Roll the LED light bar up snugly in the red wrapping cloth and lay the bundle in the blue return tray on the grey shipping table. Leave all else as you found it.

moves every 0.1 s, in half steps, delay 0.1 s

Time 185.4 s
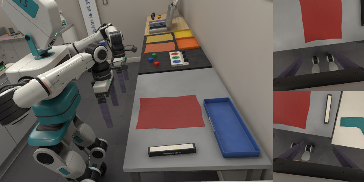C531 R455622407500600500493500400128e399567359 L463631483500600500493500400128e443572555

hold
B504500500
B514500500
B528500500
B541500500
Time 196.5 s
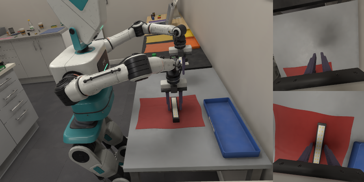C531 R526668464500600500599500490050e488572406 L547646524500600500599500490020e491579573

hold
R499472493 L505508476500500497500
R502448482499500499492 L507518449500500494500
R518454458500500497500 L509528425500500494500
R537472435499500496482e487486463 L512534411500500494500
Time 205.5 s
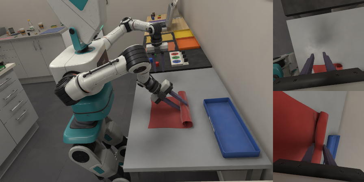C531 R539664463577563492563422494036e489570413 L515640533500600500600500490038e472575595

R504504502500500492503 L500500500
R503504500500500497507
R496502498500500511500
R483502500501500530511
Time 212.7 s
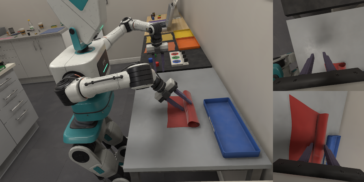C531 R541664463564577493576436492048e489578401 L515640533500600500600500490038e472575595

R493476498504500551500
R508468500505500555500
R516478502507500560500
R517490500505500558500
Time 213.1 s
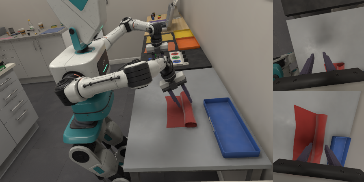C531 R542658463528596496596472490055e488577400 L515640533500600500600500490038e472574595

R514498500504500548500
R508504500506500536500
R504504499504500518500
hold
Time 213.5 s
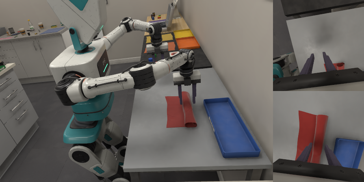C531 R543659463499600500599501490055e491584409 L515640533500600500600500490038e472574595

hold
R501504499
R497522500e499502496
R492538500500500500462e500510494
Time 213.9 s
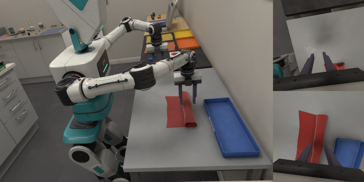C531 R543661463500600500599500490055e491584409 L515640533500600500600500490038e472574595

R494528500e500508497
R499512499e501502501
R500500500
hold
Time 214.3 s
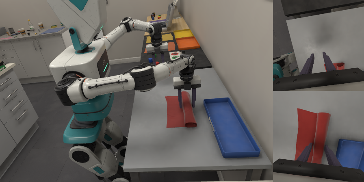C531 R542664463500600500599500490055e491585409 L515640533500600500600500490038e472574595

hold
hold
hold
R500500500500500497500
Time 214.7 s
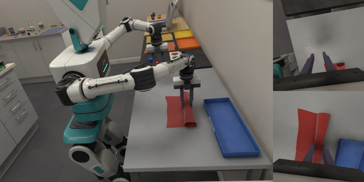C531 R542664463500600500599500490031e491585409 L515640533500600500600500490038e472574595

R503496500499500487500
R504490499498500474500
R506488497494500456500
R507488499493500440500
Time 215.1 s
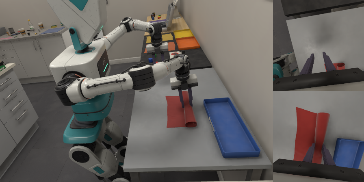C531 R543663462521598497597479490031e490580403 L515640533500600500600500490038e472574595

R504492499493500432500
R503498500493500432500
R503502503495500436500
R504504504495500445500
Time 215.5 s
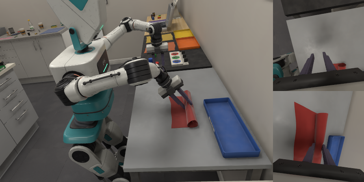C531 R544663462566574493574433493031e489575403 L515640533500600500600500490038e472574595

R503506503497500465500
R501506501499500484510
R501504499502500496504
R500504500
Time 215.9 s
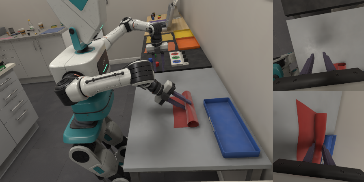C531 R545663463579561492561421494031e490579406 L515640533500600500600500490038e472574595

R492504500500500506500
R482504501500500514500
R476496501502500523497
R474494502503500533527
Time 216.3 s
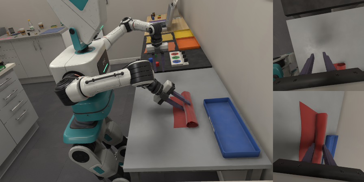C531 R541664463572569492568427493033e489577404 L515640533500600500600500490038e472574595

R487488501504502554500e491496462
R503480500505502572500e497526462
R513482499508500572500e503534486
R516488499509498565500
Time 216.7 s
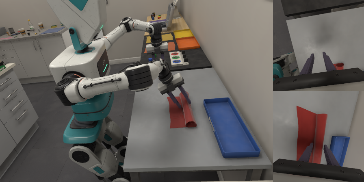C531 R541660462533594495594467490062e489580399 L515640533500600500600500490038e472575595

R516494502507498554500
R514504500504498543500
R507522499502500526500
R503538500501500507462
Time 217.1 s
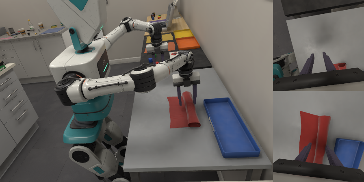C531 R543662463500600500599500490062e491587409 L515640533500600500600500490038e472574595

R501532499
hold
hold
hold
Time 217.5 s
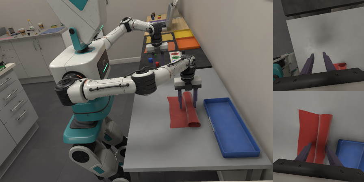C531 R544666463500600500600500490041e492589409 L515640533500600500600500490038e472574595

hold
hold
R501496499499500493500
R504490499498500480492
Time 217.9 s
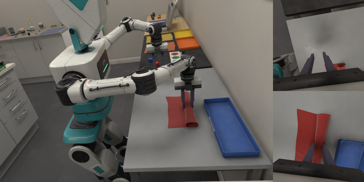C531 R544665462502600500599498490031e491589408 L515640533500600500600500490038e472574595

R507486499495502460500e490458460
R504484499495502445500e486450456
R503488497493500435500
R504494499492498430500
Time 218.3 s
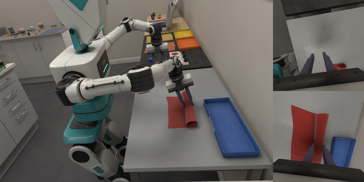C531 R545663462542591495590458490031e489580399 L515640533500600500600500490038e472575595

R503498503493498435500
R503502503496500440500
R503504503497500456500
R501502504499500476500
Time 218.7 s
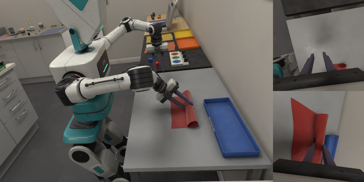C531 R546664462577563492563423494031e490583403 L515640533500600500600500490038e472575595

R501500501499500490510
R500500500500500497509
R500500500
hold
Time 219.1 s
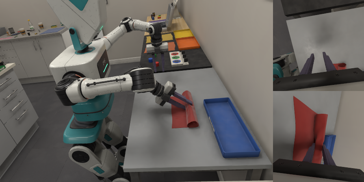C531 R546664462580560492559420493041e490584404 L515640533500600500600500490038e472575595

hold
hold
R494500500500500508504
R483500500501500527500
R473498501503500538508
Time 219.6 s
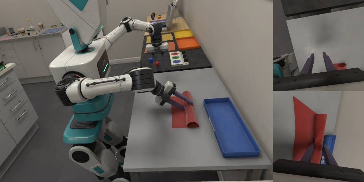C531 R545664462576564492564423494040e490582402 L515640533500600500600500490038e472575595

R469498505505500537500
R477492502503500541516
R494474500504500551500
R507468499505502558500
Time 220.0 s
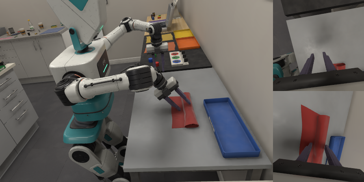C531 R540662463552585494585447492056e488577398 L515640533500600500600500490038e472575595

R514480500507500560500
R517492500507500557500
R514500500506500547500
R508504500505498534500
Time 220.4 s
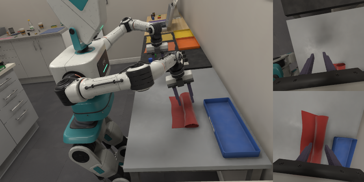C531 R543658462511599499599489489056e490583406 L515640533500600500600500490038e472575595

R504502499501500516500
R503500500500500503500
R501500499
hold
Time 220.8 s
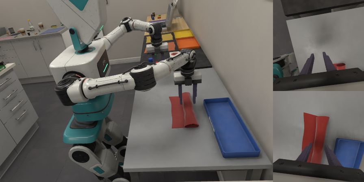C531 R543658463500600500600500490056e491585409 L515640533500600500600500490038e472575595

hold
R501528499500502500504e503504506
R501550499500500500468e504516507
R501538501500500500500e500518500
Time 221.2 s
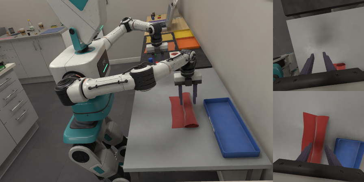C531 R544663462500600500599500490057e491586410 L515640533500600500600500490038e472575595

hold
hold
hold
hold
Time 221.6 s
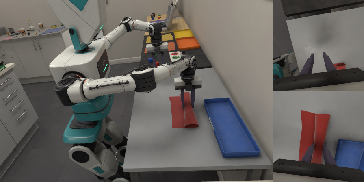C531 R544666463500600500599500490037e492587410 L515640533500600500600500490038e472574595

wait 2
R501494499499500487500
R504488499497500473500
R504484499494500456500
R504484499493500443500
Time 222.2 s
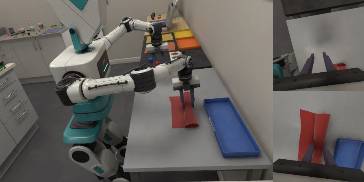C531 R545664462515599498598485490037e490582403 L515640533500600500600500490038e472574595

R504490499493500435500
R503496500494500429500
R501500501495498433500
R503502503496498443500
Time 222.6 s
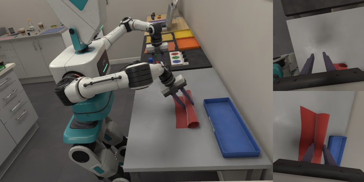C531 R545663462563578493577437492037e489578401 L515640533500600500600500490038e472574595

R503504503498500463500
R501504504499500482510
R500504500500500494504
R500502500499500501508
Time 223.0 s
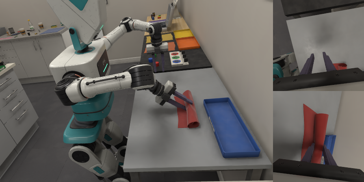C531 R546664462580560492559420494038e490582405 L515640533500600500600500490038e472574595

R490506498500500517500e496484496
R479504501503502533500e492472483
R472498502503500538508
R467496503503500538515
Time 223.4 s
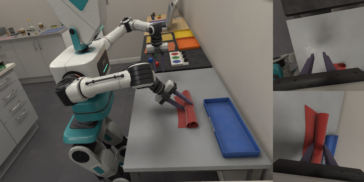C531 R543664463570571493571430492046e489577402 L515640533500600500600500490038e472574595

R480486502504500545500
R499472499504500554500
R513472499505500558500
R518482499507502560500
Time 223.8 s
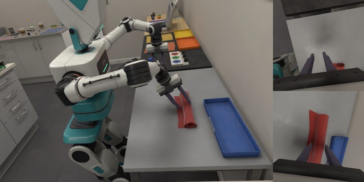C531 R540659463540592495591460491056e488575400 L515640533500600500600500490038e472574595

R517494500507500554500
R511502500506498544500
R506504500503498530500
hold
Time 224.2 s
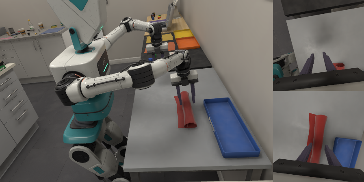C531 R543658463502600500599498490056e491583409 L515640533500600500600500490038e472574595

hold
hold
R504500499
hold
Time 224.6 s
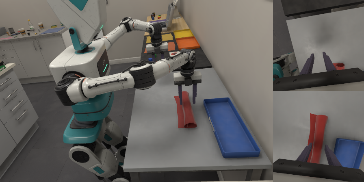C531 R543659463500600500600500490056e491583409 L515640533500600500600500490038e472574595

R500500500
R496500501
R493500501
R492514500
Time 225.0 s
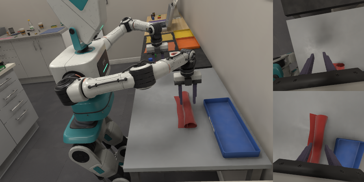C531 R543659463500600500600500490056e491583409 L515640533500600500600500490038e472574595

R494536500
R497540500500500500462e503514503
R499522501
hold
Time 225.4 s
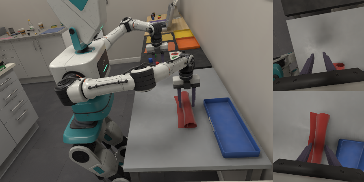C531 R542665463500600500600500490056e491585409 L515641533500600500600500490038e472575595

hold
hold
hold
R503488494500500494500
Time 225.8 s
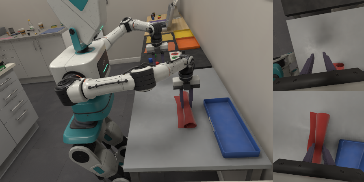C531 R542665463500600500600500490032e491585408 L515640533500600500600500490038e472575595

R502470484499502482500
R505454470495502469500
R513444458495500463500
R524452447497498462500
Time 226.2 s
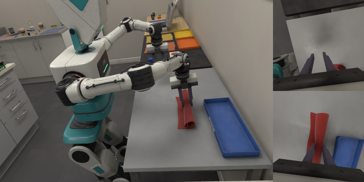C531 R543658458518598498598482490032e487576397 L515640533500600500600500490038e472575595

R537472435498498466500e472472438
R545486428497498470500e473484443
R547490425497498470500e475498444
R549490426497498470500e473502445
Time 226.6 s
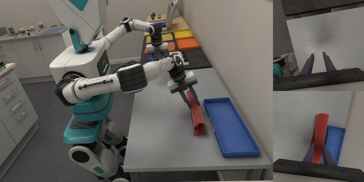C531 R552652443544590496590456492032e481573384 L515640533500600500600500490038e472574595

R550490425498500469500e473508448
R550494431497500467500e476514454
R551506443497498470500e484524466
R556520463498498472500e500532489
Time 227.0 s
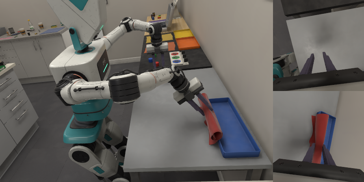C531 R563651428564577495576436494032e476576374 L515640533500600500600500490038e472575595

R564536481498500472500
R562544493498500477500
R555540497498500486500
R544528497499500493500
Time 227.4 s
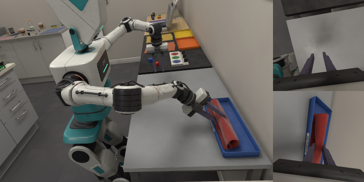C531 R576660423577564494564423495032e480586377 L515640533500600500600500490038e472575595

R530516499
R517508500500500497510
R506506500500500497504
R497504500500500503500
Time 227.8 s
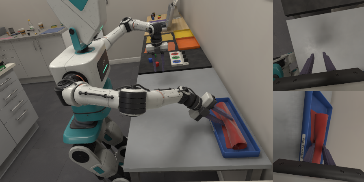C531 R582663423579562494561421495034e481589379 L515640533500600500600500490038e472575595

R484506501501500510500
R477500502501500518500
R470496501502500528500e501458510
R477496502502500526500
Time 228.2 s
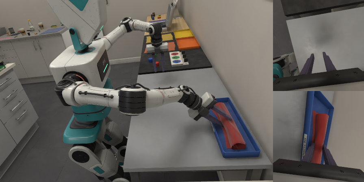C531 R578663423572569494569428495036e481584379 L515640533500600500600500490038e472575595

R489496503501500513500
hold
hold
hold
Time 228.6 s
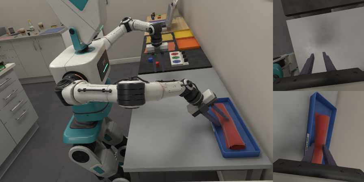C531 R576663424566575495575434494036e481582380 L515640533500600500600500490038e472575595

R483476502500500511510
R463450502502500523521
R443434504503500527500
R428434505502500528531
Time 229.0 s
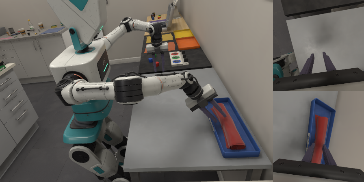C531 R569653424555583496583445493036e479575378 L515640533500600500600500490038e472575595

R423436506501500527500
R426440506502500526520
R445456503502500520500e485470495
R465472500500500514500
